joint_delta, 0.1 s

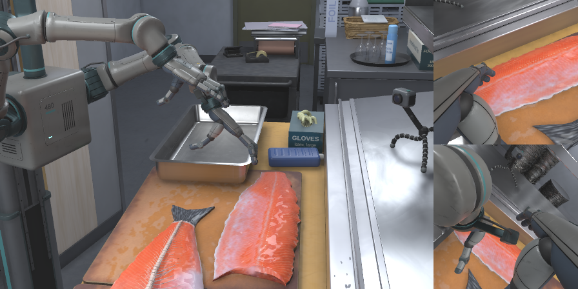R joints 155 8 37 79 -17 -58 33, 593 0 1200, 0 0 -100, 93 36 0, 93, tips 15 -37 105, 21 131 99, 4 132 103, -13 132 99, -32 124 77. L joints 117 32 69 83 -65 -69 99, 647 45 1053, -7 -44 -90, -93 -30 22, 93, tips 15 37 105, 21 -130 99, 4 -132 103, -13 -133 99, -32 -124 76. Torso joints 791. Camera 1290 -1114 1626, -46 81 -37, 87 49 -2

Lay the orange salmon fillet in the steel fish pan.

R500500500502499503500500t500500500i500500500m500500500r500501500l500500500 L522462485461444428481500t501500500m500500501r500500500l500500500 T501
